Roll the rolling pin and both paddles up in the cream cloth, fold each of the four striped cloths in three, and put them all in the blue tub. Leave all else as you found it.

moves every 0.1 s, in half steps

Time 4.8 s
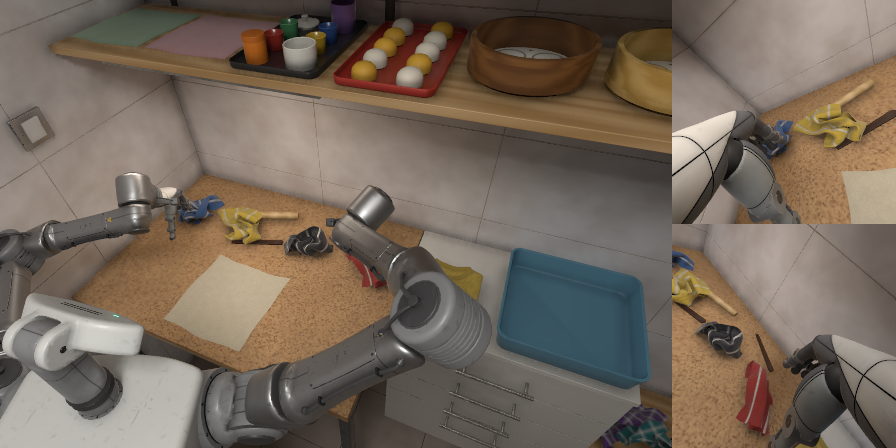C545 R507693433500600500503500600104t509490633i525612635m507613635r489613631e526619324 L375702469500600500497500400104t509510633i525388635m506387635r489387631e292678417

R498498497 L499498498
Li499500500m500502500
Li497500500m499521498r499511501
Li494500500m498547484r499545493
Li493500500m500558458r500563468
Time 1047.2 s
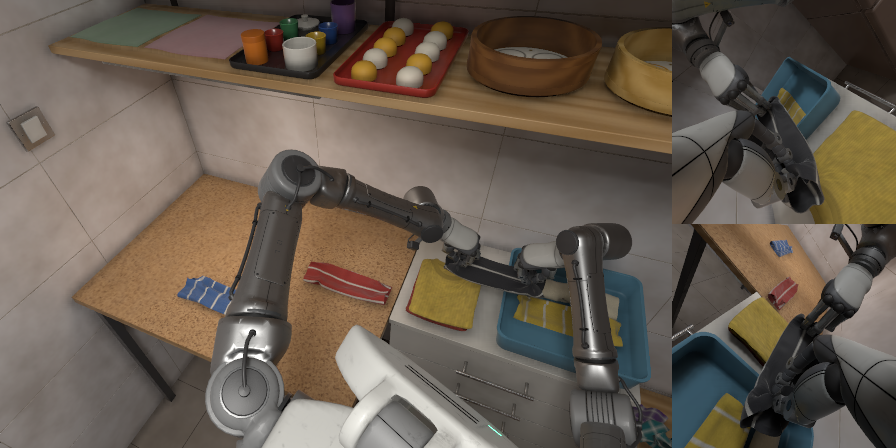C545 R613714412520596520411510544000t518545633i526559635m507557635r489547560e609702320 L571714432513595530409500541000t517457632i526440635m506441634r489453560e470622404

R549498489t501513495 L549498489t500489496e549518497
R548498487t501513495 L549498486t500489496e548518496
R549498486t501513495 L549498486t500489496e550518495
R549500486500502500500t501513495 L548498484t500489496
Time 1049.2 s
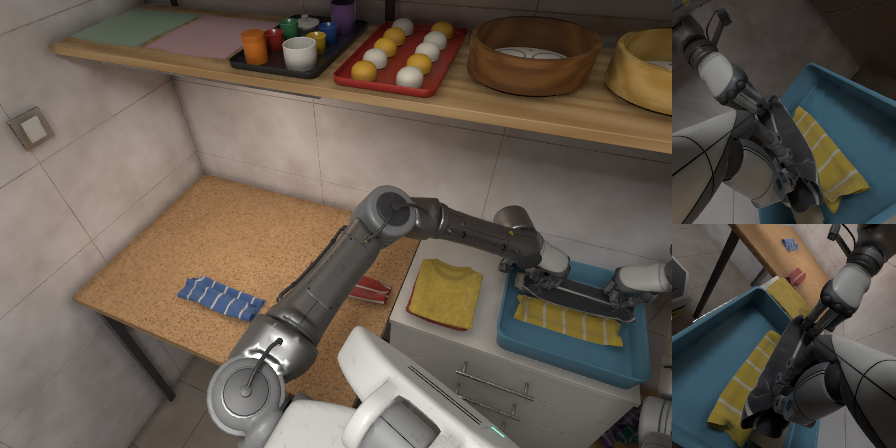C545 R662718394519597516411510544000t518545633i526559635m507557635r489547560e630690309 L620718414512595529409499541000t517457632i526440635m506441634r489453560e513635390

R504540495498500501500t501513495 L502540496499500498500t500489496
R501546497t501513495 L500546496497500499500t500489496
R499542498t501513495 L498542497t500489496
R496536498t501513495 L496536498t500489496
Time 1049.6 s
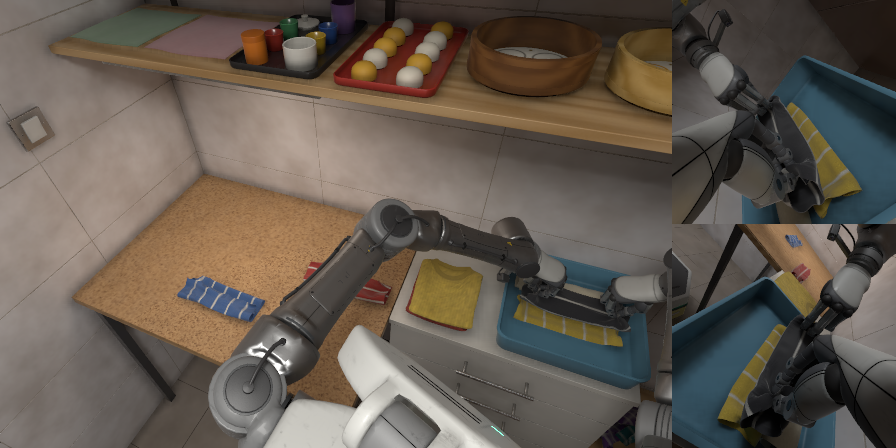C545 R663726394518597515411509544000t518545633i526559635m507557635r489547560e630692309 L621727413512595528409500541000t517457632i526440635m506441634r489453560e514643390

R496520498t501513495 L496522498500500500500t500489496e509530492
R496508498t501513495 Lt500489496e510518494
Rt501513495 L496498498t500489496
Rt501513495 Lt500489496
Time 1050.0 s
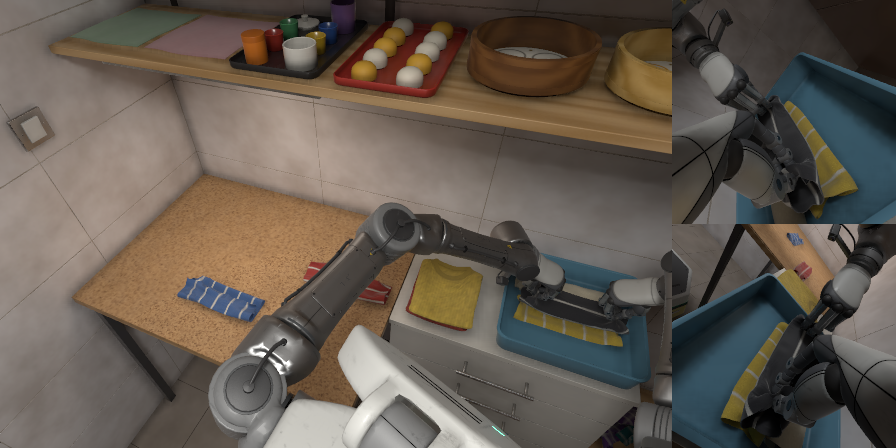C545 R663729393518597516411510544000t518545633i526559635m507557635r489547560e629693308 L621730413512595527409500541000t517457632i526440635m506441634r489453560e515645389

R495498498t501513495 Lt500489496
Rt501513495 Lt500489496
Rt501513495 Lt500489496
Rt501513495 Lt500489496
Rt501513495 Lt500489496
R495496498t501513495 L495496498t500489496
Rt501513495 Lt500489496
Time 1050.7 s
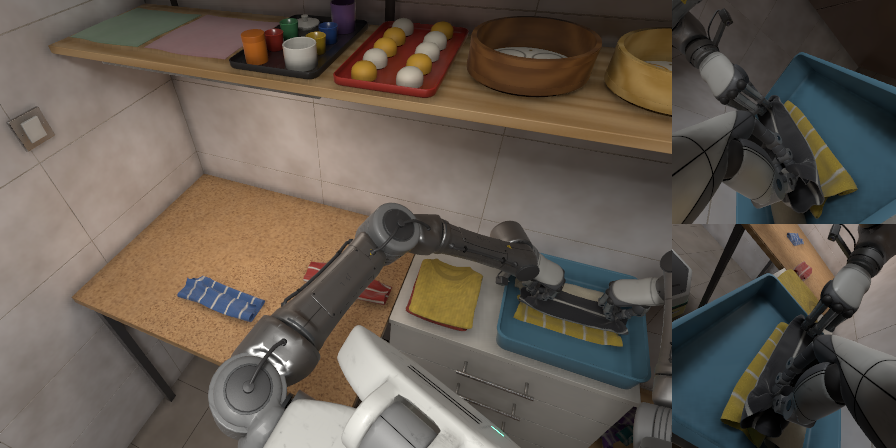C545 R663729394518597516411510544000t518545633i526559635m507557635r489547560e629693308 L621730413512595527409500541000t517457632i526440635m506441634r489453560e515645389

R495496498t501513495 L494496497t500489496
Rt501513495 Lt500489496
Rt501513495 L496496498t500489496
Rt501513495 Lt500489496
Rt501513495 Lt500489496
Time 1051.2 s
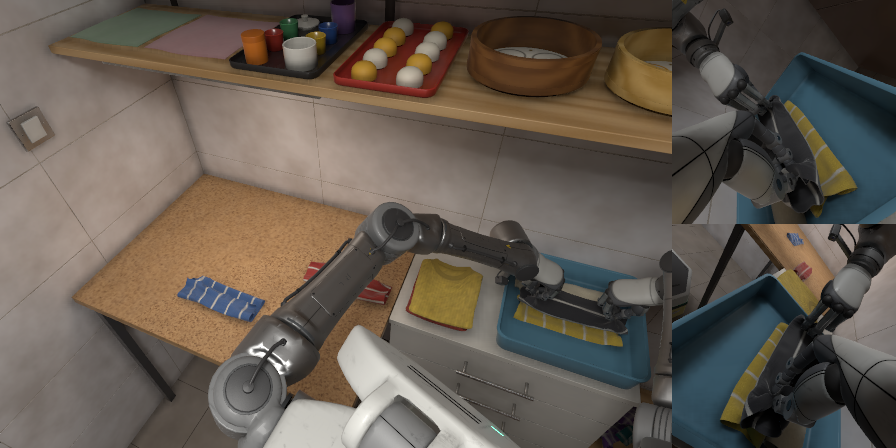C545 R662729394518597516411510544000t518545633i526559635m507557635r489547560e629693308 L621729413512595527409500541000t517457632i526440635m506441634r489453560e515645389

R497500499t501513495 L496500498t500489496
R497504499t501513495 L495504496t500489496
R497508499t501513495 L495508496t500489496
R496512498t501513495 L495512498498500501500t500489496
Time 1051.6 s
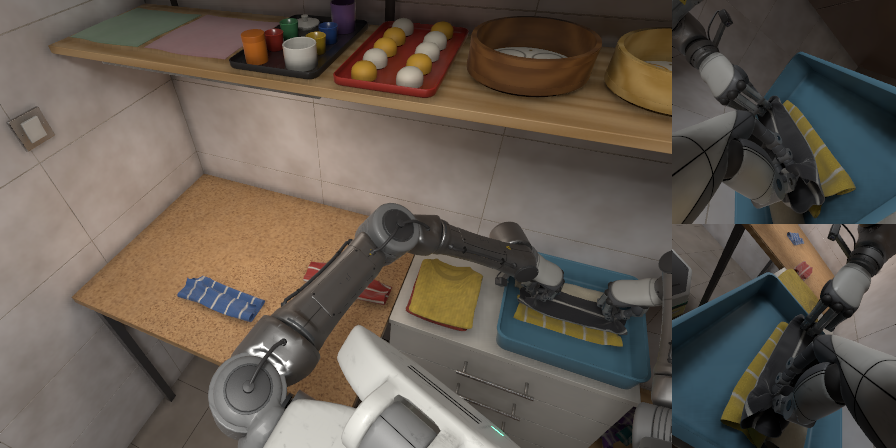C545 R662731394518597516411510544000t518545633i526559635m507557635r489547560e629693308 L621731413512595527409500541000t517457632i526440635m506441634r489453560e515646389

R496514498t501513495 L495514498t500489496
R497516499t501513495 L496516498t500489496
R497516499501500502500t501513495 L496514498t500489496
R499516498t501513495 L496516498498500501500t500489496
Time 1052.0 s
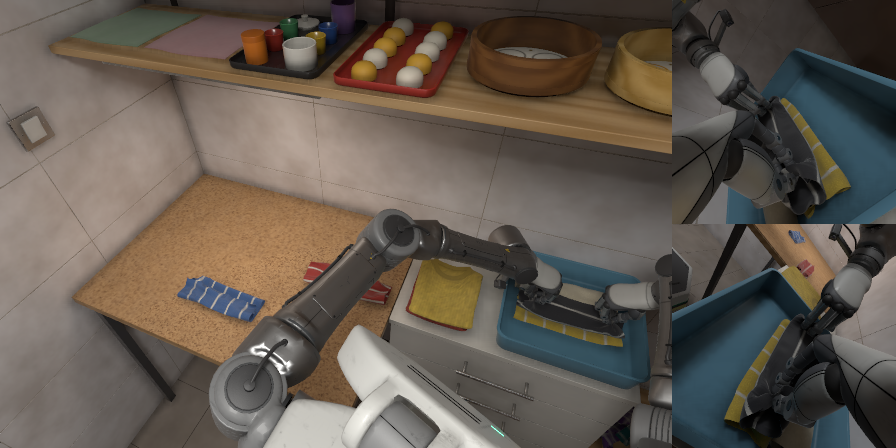C545 R662734394518597516411509544000t518545633i526559635m507557635r489547560e628694308 L621734413512596526409500541000t517457632i526440635m506441634r489453560e516649389

R499516498t501513495 L495516496t500489496
R497516499503498501500t501513495 L495516496t500489496
R496516498t501513495 L495514498499500498500t500489496
R496516498501500502500t501513495 L495516498t500489496
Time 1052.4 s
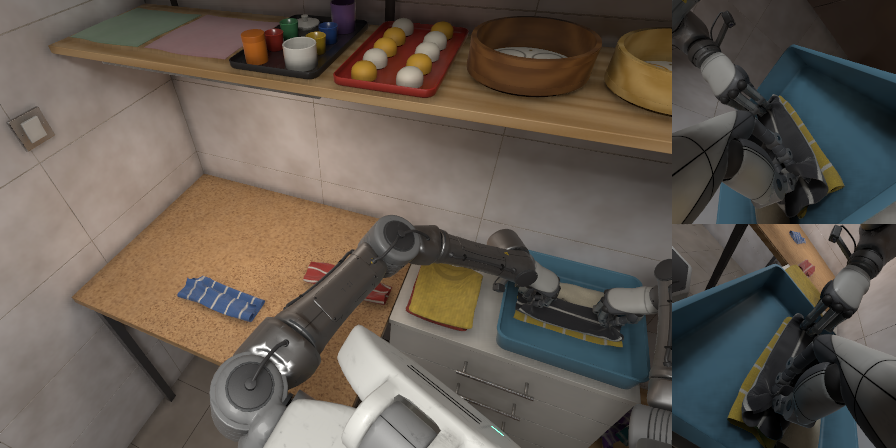C545 R663738394516597517410508543000t518545633i526559635m507557635r489547560e628695308 L620738413511596525409500542000t517457632i526440635m506441634r489453560e516653388

R497516499501500502500t501513495 L495516498497500499500t500489496
R499514498502500503500t501513495 L496516500t500489496
R499514498502498503500t501513495 L496516500497500499500t500489496
R499512498502498503500t501513495 L496512498t500489496
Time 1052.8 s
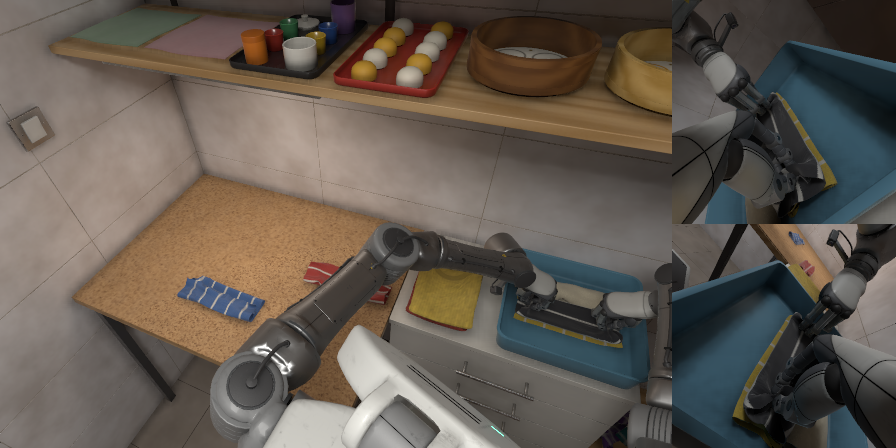C545 R663742394514597518410505543000t518545633i526559635m507557635r489547560e627695309 L620742414512597523409501542000t518457632i526440635m506441634r489453560e516658388

R498508497t501513495 L495508498499500498500t500489496
R496506498501500502500t501513495 L495506498t500489496
R496502498t501513495 Lt500489496
Rt501513495 Lt500489496
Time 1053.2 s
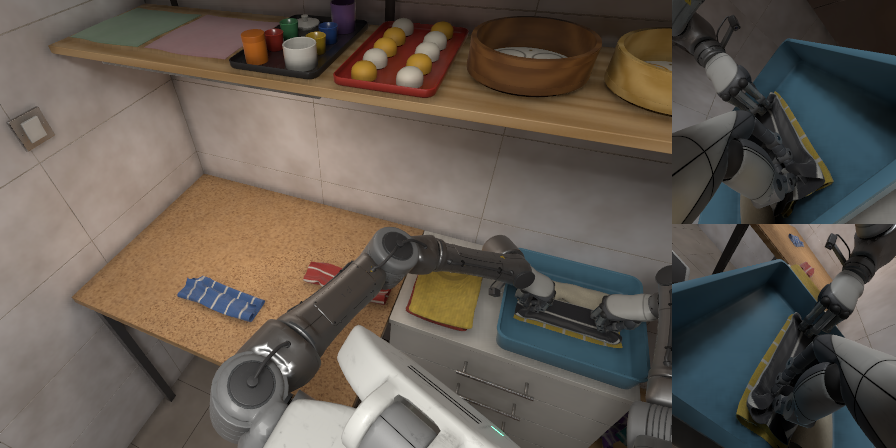C545 R663744394512598519410503543000t518545633i526559635m507557635r489547560e627694310 L620744414512597523409502542000t518457632i526440635m506441634r489453560e516661387

Rt501513495 Lt500489496
Rt501513495 Lt500489496
Rt501513495 Lt500489496
Rt501513495 Lt500489496
Rt501512495i498492497 Lt500490497
R496496498499500498500t500504498i499498499m500500499r500498503 L494494497501500502500t499497499i499502499m500500499r500501503
R496494498497502495500t498491500i500508500m500510500r500499505 L494494497503500505500t498508501i499492500m500491501r500501505e516494488
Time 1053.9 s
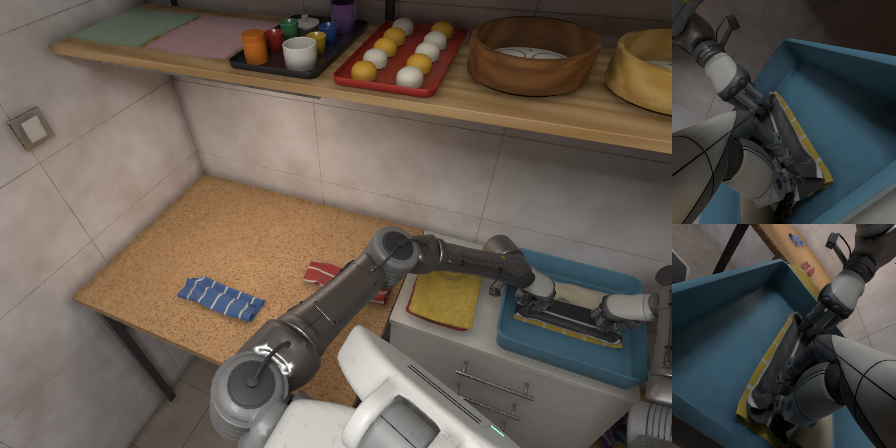C545 R663744394513598518410504543000t518545633i526560635m507558634r489546562e627694310 L620744414511597523409501542001t517457633i526440635m506440634r489454562e516660387

R498494497498502492500t497483501i500514500m500517501r501497509 L495492498504498507500t497515501i500486500m500486501r500504508e522492485
R497494495498502492500t497482501i500514500m500516501r500499506 L494492497505498509500t497516502i500486501m500487502r500503508
R498492497496502493500t498489501m500509500r500499505 L494492497507498508500t498510501i500492501m500493501r500501505
R496494498496502493500i500503500m500502500 L494494497506498506500t499503500r500500503
